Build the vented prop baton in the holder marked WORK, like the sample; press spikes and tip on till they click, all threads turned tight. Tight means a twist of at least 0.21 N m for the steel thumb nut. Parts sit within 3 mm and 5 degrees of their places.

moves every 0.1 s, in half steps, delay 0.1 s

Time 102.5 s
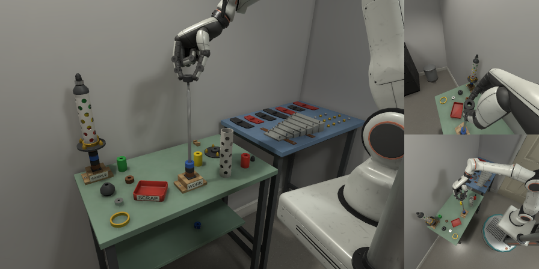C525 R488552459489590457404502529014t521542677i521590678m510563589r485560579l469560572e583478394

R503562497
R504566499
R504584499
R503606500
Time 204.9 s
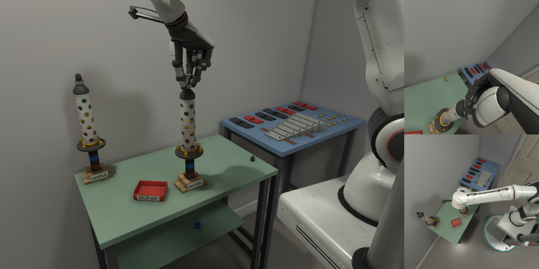C525 R488557457500600502557499582019t522546676i534587678m509585678r486560580l469559572e568479380

R500502500499578498500t500503499i500498499m500498499
R501502502499572498500t500499500i500501500m500501500
R501502502499550498500t500499500i500501500m500501500
R503504500499496498500t500499500i500502500m500502500
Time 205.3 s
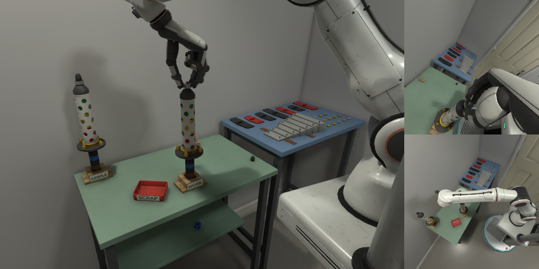C525 R488557457501600502592499540022t521544676i534588678m509587678r486560580l469559572e552490389

R506502498499452498500t501498500i500503500m500502500
R506498495498432501500t501497500i500504500m500503500
R502496496500422500500
R502496496500416500500t500499500i499500500m500501499
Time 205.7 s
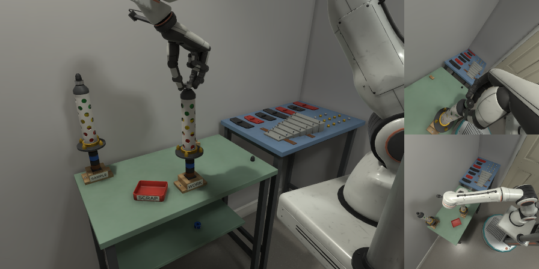C525 R488558457501600500573499569028t522541676i534592678m509590678r486560580l469559572e557486386

R503496497501412502500i500499500
R504494499500410503500
R505494496500408503500
R505494496501410504500r501500500l499500500
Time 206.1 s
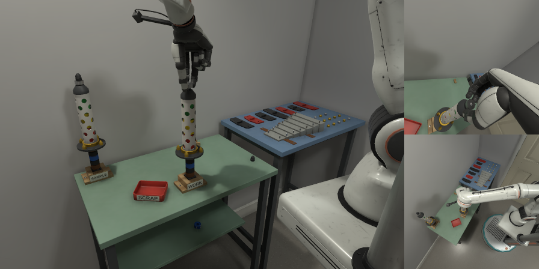C525 R488558457502600500516500599029t522541676i534591678m509590677r486560580l469559572e575476377

R504496499501412504500
R504496499500422503500
R504496499500438503500r499500500l501500500
R504494502501446504500r499500501l501500501
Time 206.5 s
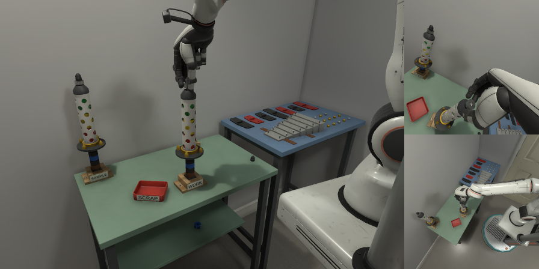C525 R488558457501600500456500590029t522541676i534591678m509590677r487560580l468559572e589472372

R504494502501450504500
R504496502500452503500
R504498502500454503500
R504496502500454503500
